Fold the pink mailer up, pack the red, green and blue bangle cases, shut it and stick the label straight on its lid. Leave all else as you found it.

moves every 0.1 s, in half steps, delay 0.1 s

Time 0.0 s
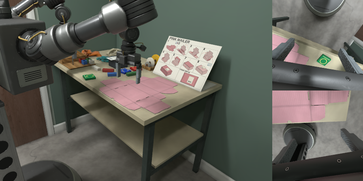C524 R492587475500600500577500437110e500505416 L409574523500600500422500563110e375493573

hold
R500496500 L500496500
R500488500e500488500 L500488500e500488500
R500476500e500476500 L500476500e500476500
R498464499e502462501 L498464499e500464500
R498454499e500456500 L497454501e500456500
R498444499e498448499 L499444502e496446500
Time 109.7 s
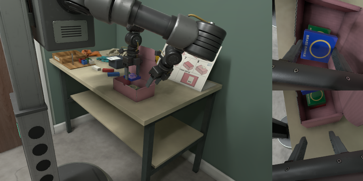C524 R522599490465585540576500565056e550526402 L498604525500600500576500565071e470509571

L501534498
L500568500
L497578501499502502500
L500560500
L500534500
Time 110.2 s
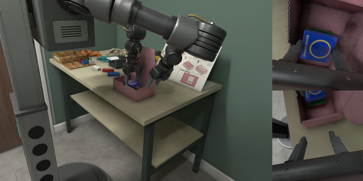C524 R523599490465585540576500565056e550526402 L498615525499600500576501564071e470516570

L500512500501500498513
hold
hold
hold
L500500500
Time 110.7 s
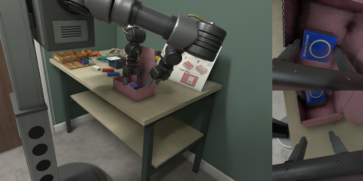C524 R523599490465585540576500565056e550526402 L498618525500600500577500564084e469519569

hold
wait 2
R485510519500500500517 L496448503498500499500e499460518
R473520537 L491402509494500494467e492426544
R462528552 L472386530480500482500e441430611
R464526549500502500500 L444412552464500471500e379462662
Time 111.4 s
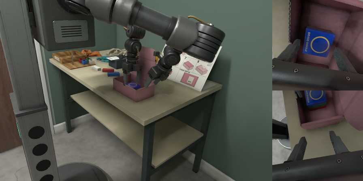C524 R521600492465585540576500565058e550527406 L498613524501600499577500564084e469512572

R476516535 L428432568452498462500e319488688
L422442571448498458500e272510678
L421448569446500457500e241530643
L422446567446500457468
R499500497 L439442565444498456500
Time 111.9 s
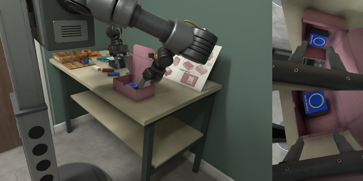C524 R516605500465585540576501564073e549531413 L482593539530589464576500565051e427510611

L467436564440498451500
L513430560433496447500
L560426549430496445500
L592424539429496447500
L603426536429496450500e540582476
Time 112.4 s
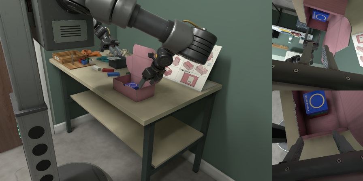C524 R515605500466585540577500564073e549532413 L478577553558543431576504565026e384518617

L576444528446496461500e542570477
L537470516471498477500e522544485
Le506518494
hold
hold
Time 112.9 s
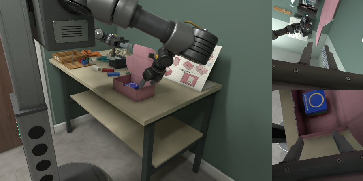C524 R516605500465585540577500564073e549532413 L493566559564501423576507564026e390530614

hold
hold
R503498499
R503498499 L500500500
hold
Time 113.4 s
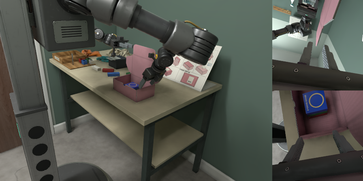C524 R516605500465585540576501564073e549532413 L493566559565500424576507564026e390530614

hold
R497514505 L521500478502500496494
R493524508 L539500458505500491484
R493528508 L543500451507502492500
R497522505 L533500465505500496490
